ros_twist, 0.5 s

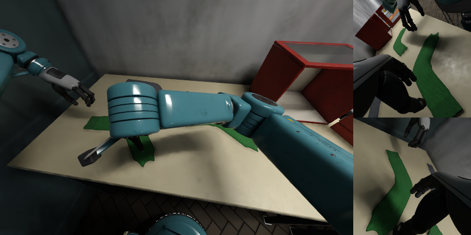R 395 128 929, 1 0 -100, 85 53 1, 78, tips 15 0 124, 21 92 126, 4 93 125. L 550 380 930, 0 -1 -100, 4 100 -1, 41, tips 15 -19 124, 21 -75 126, 4 -75 125. Base. Head 0 49. Camera 196 0 1245, 66 0 -75, 0 -100 0

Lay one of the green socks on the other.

right_twist: {linear: {x: -0.007, y: 0.003, z: -0.086}, angular: {x: 0.00, y: 0.00, z: 0.00}}
right_gripper: {position: 0.048}
right_thumb: {thumb_x: 0.000, thumb_y: 0.033, thumb_z: -0.001}
right_index: {index_x: 0.000, index_y: -0.024, index_z: -0.002}
right_middle: {middle_x: 0.000, middle_y: -0.019, middle_z: -0.002}
left_twist: {linear: {x: -0.010, y: 0.002, z: -0.085}, angular: {x: 0.00, y: 0.00, z: 0.00}}
left_gripper: {position: 0.041}
left_thumb: {thumb_x: 0.000, thumb_y: 0.000, thumb_z: 0.000}
left_index: {index_x: 0.000, index_y: 0.000, index_z: 0.000}
left_middle: {middle_x: 0.000, middle_y: 0.000, middle_z: 0.000}
cmd_vel: {linear: {x: 0.000, y: 0.000}, angular: {z: 0.000}}
head: {pan: 0.00, tilt: 0.00}
